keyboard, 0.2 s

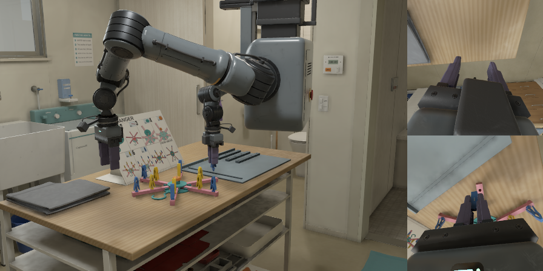R 35 449 1686, 0 100 1, 49 0 -87, 14. L -302 335 1242, 1 100 0, 62 0 -78, 59. Base. Camera 542, 0 20 98, 100 1 0

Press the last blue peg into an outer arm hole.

R> a3 f12 s10 x14
